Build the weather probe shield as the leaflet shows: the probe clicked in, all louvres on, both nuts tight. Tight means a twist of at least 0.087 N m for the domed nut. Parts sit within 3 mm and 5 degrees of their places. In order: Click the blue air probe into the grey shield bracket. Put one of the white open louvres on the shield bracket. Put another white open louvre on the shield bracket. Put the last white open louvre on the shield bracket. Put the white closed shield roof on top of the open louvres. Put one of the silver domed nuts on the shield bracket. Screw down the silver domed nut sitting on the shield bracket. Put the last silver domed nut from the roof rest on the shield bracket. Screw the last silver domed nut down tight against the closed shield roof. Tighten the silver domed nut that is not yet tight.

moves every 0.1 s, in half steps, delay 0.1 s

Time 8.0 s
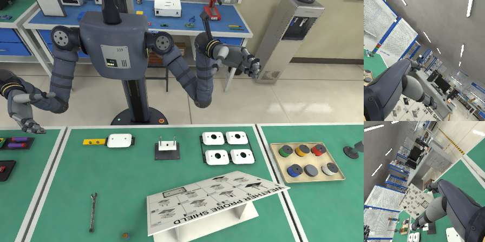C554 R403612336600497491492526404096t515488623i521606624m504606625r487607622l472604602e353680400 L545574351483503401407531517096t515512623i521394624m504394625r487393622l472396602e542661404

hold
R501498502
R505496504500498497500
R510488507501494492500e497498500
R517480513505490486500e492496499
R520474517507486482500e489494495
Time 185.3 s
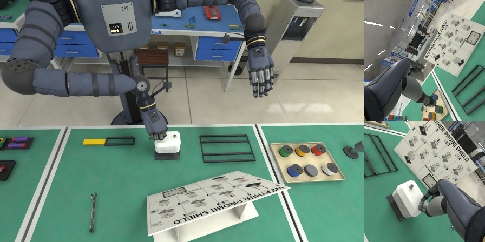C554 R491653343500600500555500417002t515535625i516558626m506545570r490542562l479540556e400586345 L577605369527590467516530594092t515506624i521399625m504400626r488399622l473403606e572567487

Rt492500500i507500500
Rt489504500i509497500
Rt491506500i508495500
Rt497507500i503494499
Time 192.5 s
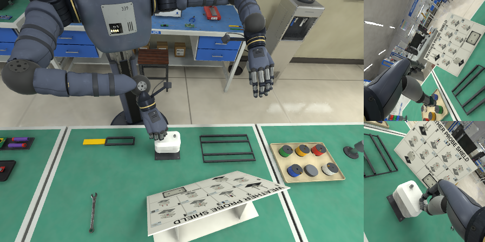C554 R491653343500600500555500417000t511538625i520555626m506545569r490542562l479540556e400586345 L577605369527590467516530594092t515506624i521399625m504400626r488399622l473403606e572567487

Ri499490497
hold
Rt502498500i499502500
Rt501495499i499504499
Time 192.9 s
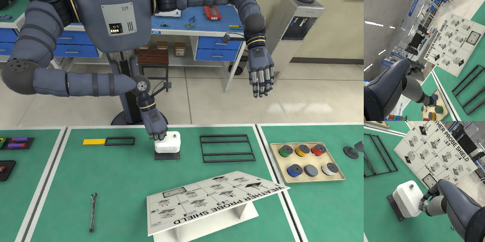C554 R491653343500600500555500417000t515537625i516557627m506545569r490542562l479540556e400586345 L577605369527590467516530594092t515506624i521399625m504400626r488399622l473403606e572567487

Rt499495499i500504499
Rt495497500i504502500
Rt491501500i509499500
Rt490505500i510495500
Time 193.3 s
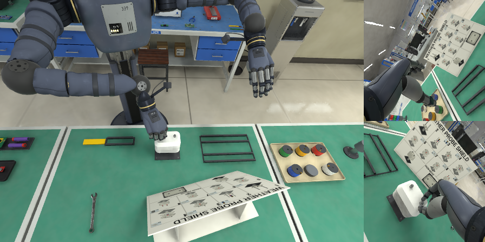C554 R491653343500600500555500417006t514532624i517560626m506545570r490542562l479540556e400586345 L577605369527590467516530594092t515506624i521399625m504400626r488399622l473403606e572567487

Rt493507500i506494500
Rt499507500i500493499
Rt506509499i496491498
Rt509509499i495490498
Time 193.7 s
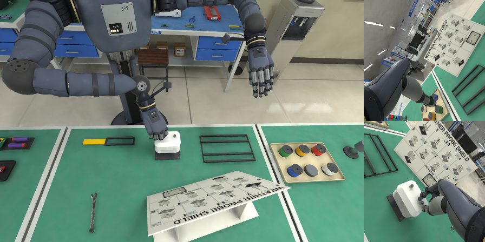C554 R491653343500600500555500417000t505538625i526554626m506545570r490542562l479540556e400586345 L577605369527590467516530594092t515506624i521399625m504400626r488399622l473403606e572567487

Rt508505499i496494498
Rt508504499
Rt508505499
Rt508506498i497493497
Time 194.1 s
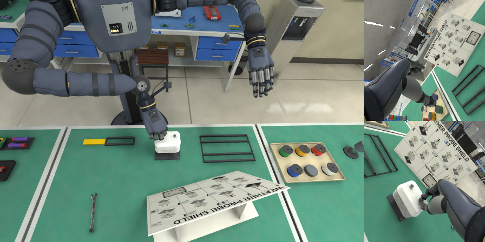C554 R491653343500600500555500417000t508539625i522554626m506545570r490542562l479540556e400586345 L577605369527590467516530594092t515506624i521399625m504400626r488399622l473403606e572567487

Rt508507498
Ri497492497
Rt508508497
Ri498490497
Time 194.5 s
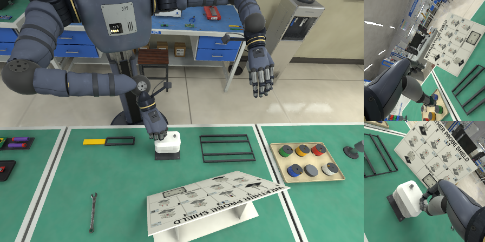C554 R491653343500600500555500417000t511538625i520556626m506545570r490542562l479540556e400586345 L577605369527590467516530594092t515506624i521399625m504400626r488399622l473403606e572567487

Rt507510497
Rt502499500i498500500
Rt501496500i500503499
Rt500495500i500504499
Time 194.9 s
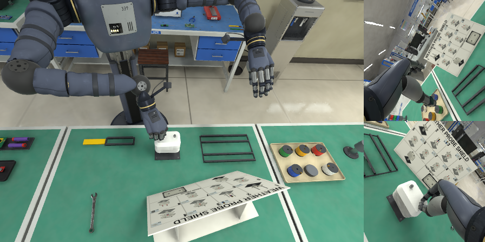C554 R491653343500600500555500417000t516536625i516557627m506545569r490542562l479540556e400586345 L577605369527590467516530594092t515506624i521399625m504400626r488399622l473403606e572567487

Rt497497500i503503499
Rt493500500i507500500
R500500500t489504500i509496500
Rt491505500i508495500
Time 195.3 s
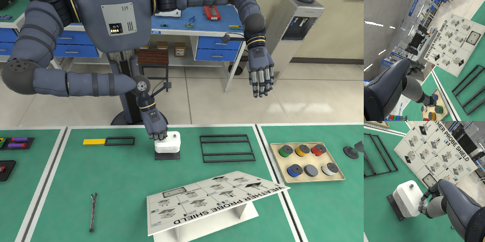C554 R491653343500600500555500417006t512532625i519560626m506545570r490542562l479540556e400586345 L577605369527590467516530594092t515506624i521399625m504400626r488399622l473403606e572567487

Rt497507499i503494499
Rt504508499i498492499
Rt508510499i495490498
Rt509505500i496493499
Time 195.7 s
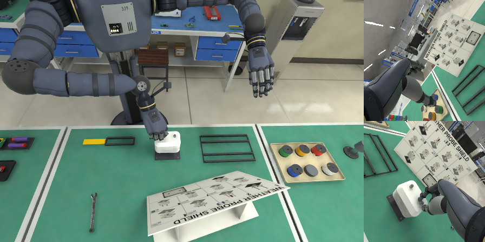C554 R491653343500600500555500417000t506539624i526553626m506545570r490542562l479540556e400586345 L577605369527590467516530594092t515506624i521399625m504400626r488399622l473403606e572567487

Ri497494498
Rt508505499
Rt508506498i497493497
Rt508506498i496493497
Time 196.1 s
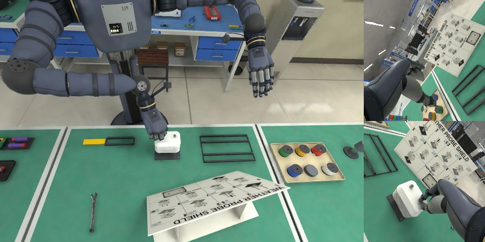C554 R491653343500600500555500417000t509539625i523553627m506545570r490542562l479540556e400586345 L577605369527590467516530594092t515506624i521399625m504400626r488399622l473403606e572567487

Rt508507497
Rt508508497i497492496
Rt508509497
hold
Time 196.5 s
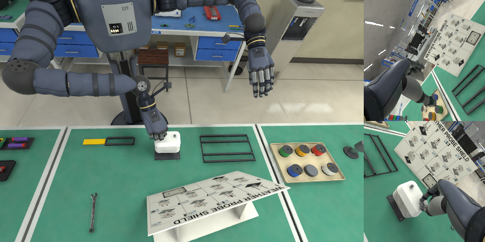C554 R491653343500600500555500417000t511537625i519556626m506545570r490542562l479540556e400586345 L577605369527590467516530594092t515506624i521399625m504400626r488399622l473403606e572567487

Rt503499500i498500500
Rt502497500i498502500
Rt502495500i499504500
Rt499496500i501503500
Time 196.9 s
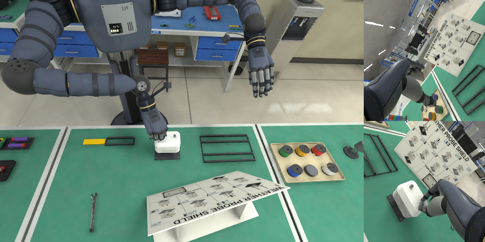C554 R491653343500600500555500417001t515535625i516558626m506545570r490542562l479540556e400586345 L577605369527590467516530594092t515506624i521399625m504400626r488399622l473403606e572567487

Rt494499500i505501500
Rt490503500i509498500
Rt490505500i509496500
Rt495506500i506495500
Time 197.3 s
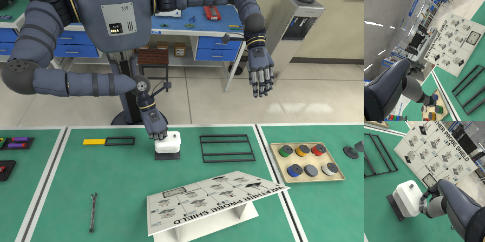C554 R491653343500600500555500417005t512532625i519560626m506545570r490542562l479540556e400586345 L577605369527590467516530594092t515506624i521399625m504400626r488399622l473403606e572567487

Rt502507499i500493499
Rt507509499i496491498
Rt508509498i495490497
Rt508505499i496494498
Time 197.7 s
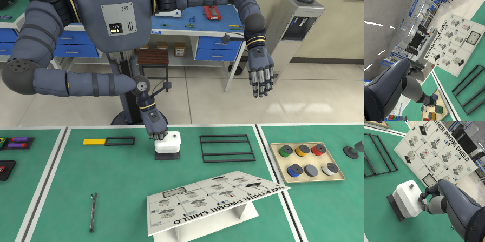C554 R491653343500600500555500417000t506539625i526553626m506545570r490542562l479540556e400586345 L577605369527590467516530594092t515506624i521399625m504400626r488399622l473403606e572567487

hold
Rt508505499
Rt508506498i497493497
Rt508507498
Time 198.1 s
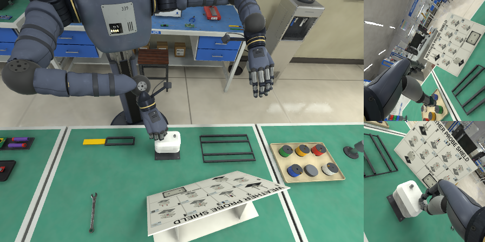C554 R491653343500600500555500417000t509539625i522554626m506545570r490542562l479540556e400586345 L577605369527590467516530594092t515506624i521399625m504400626r488399622l473403606e572567487

Rt508508497i497492496
Ri497491496
Rt507509497
Ri500490497
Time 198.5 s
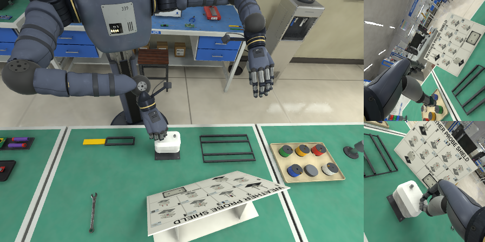C554 R491653343500600500555500417000t512537625i518556626m506545570r490542562l479540556e400586345 L577605369527590467516530594092t515506624i521399625m504400626r488399622l473403606e572567487

Rt503498500i500501500
Rt501495500i499504500
Ri500504500
Rt496497500i503502500
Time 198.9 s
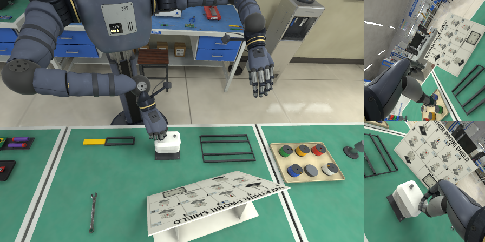C554 R491653343500600500555500417002t516534625i516558626m506545570r490542562l479540556e400586345 L577605369527590467516530594092t515506624i521399625m504400626r488399622l473403606e572567487

Rt492501500i508499500
Rt490505500i510496500
Rt492506500i507495500
Rt498507499i501494499
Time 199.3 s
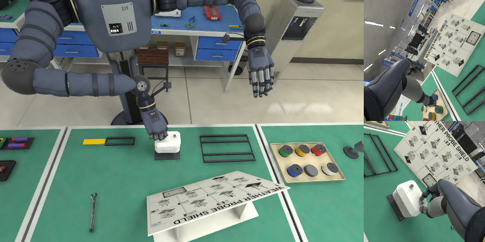C554 R491653343500600500555500417003t508533625i524558626m506545570r490542562l479540556e400586345 L577605369527590467516530594092t515506624i521399625m504400626r488399622l473403606e572567487

Rt505508499i497492498
Rt508509498i495490497
Rt508505500i496493499
Ri497494498
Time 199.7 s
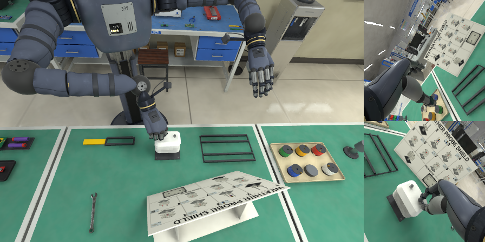C554 R491653343500600500555500417000t507540624i524553626m506545570r490542562l479540556e400586345 L577605369527590467516530594092t515506624i521399625m504400626r488399622l473403606e572567487

Rt508505500i498494498
Rt508506498
Ri498493497
Ri497493497
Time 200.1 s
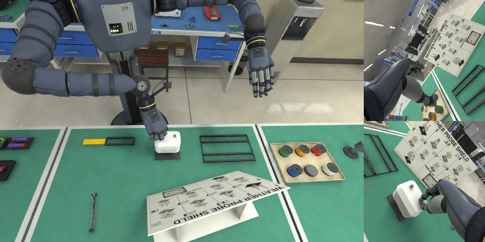C554 R491653343500600500555500417000t509539625i522554627m506545570r490542562l479540556e400586345 L577605369527590467516530594092t515506624i521399625m504400626r488399622l473403606e572567487

Rt507507498
Rt507507498
Ri499492497
Rt501499500i500500499
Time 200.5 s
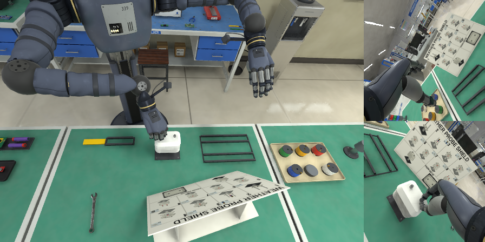C554 R491653343500600500555500417000t511537625i520555626m506545570r490542562l479540556e400586345 L577605369527590467516530594092t515506624i521399625m504400626r488399622l473403606e572567487

Rt499496500i501503500
Rt499496500i502504500
Rt497497500i502502500
Rt496500500i504500500
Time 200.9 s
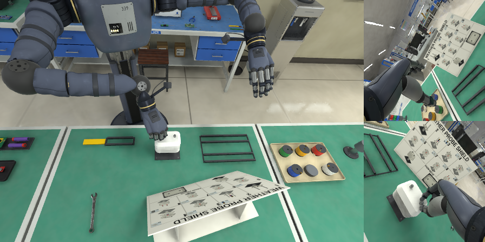C554 R491653343500600500555500417002t511534625i520558626m506545570r490542562l479540556e400586345 L577605369527590467516530594092t515506624i521399625m504400626r488399622l473403606e572567487

Rt494503500i505497500
Rt495504500i505496500
Rt499505499i502496499
Rt504507499i498494498
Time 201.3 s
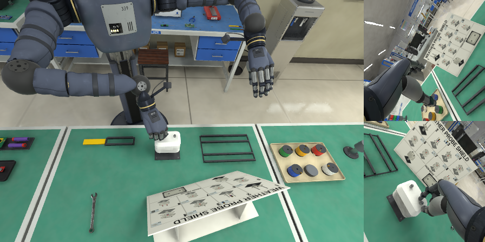C554 R491653343500600500555500417001t505535625i525557626m506545570r490542562l479540556e400586345 L577605369527590467516530594092t515506624i521399625m504400626r488399622l473403606e572567487

Rt508509499i495491498
Rt508508499i495491498
Rt508505500i496494499
hold
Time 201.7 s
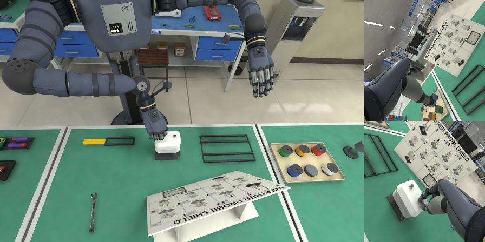C554 R491653343500600500555500417000t507540625i524553626m506545570r490542562l479540556e400586345 L577605369527590467516530594092t515506624i521399625m504400626r488399622l473403606e572567487

hold
hold
Ri499494498
R496502498t506507498
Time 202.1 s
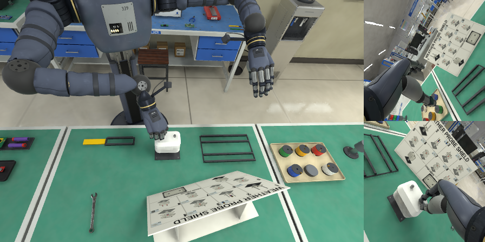C554 R492653343500600500555500417000t510538626i522553627m506545570r490542562l479540556e400586345 L577605369527590467516530594092t515506624i521399625m504400626r488399622l473403606e572567487

hold
hold
hold
Rt501507498i500496498
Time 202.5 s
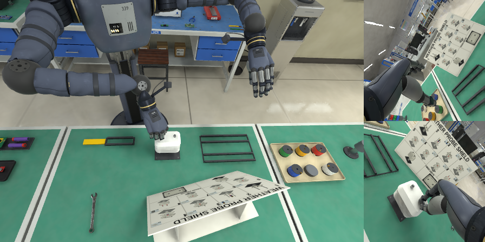C554 R492653343500600500555500417000t511538625i522552626m506545570r490542562l479540556e400586345 L577605369527590467516530594092t515506624i521399625m504400626r488399622l473403606e572567487

Rt496502499i503501499
Rt493499499i504505500
Rt495498499i502507500
Rt501496500i499508500
Rt506495500i494507499
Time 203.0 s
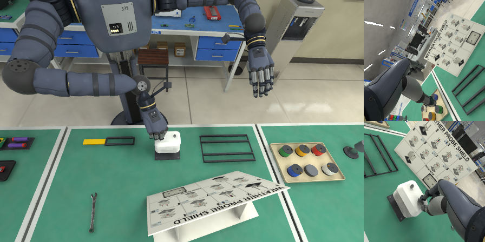C554 R491653343500600500555500417000t505537624i525553627m506545570r490542562l479540556e400586345 L577605369527590467516530594092t515506624i521399625m504400626r488399622l473403606e572567487

Rt508496500i492505500
Rt499501500i501500500
Rt502500500i498501500m500499503r500499501l500500501
Rt504499500i497502500m500499505r500498503l500499503
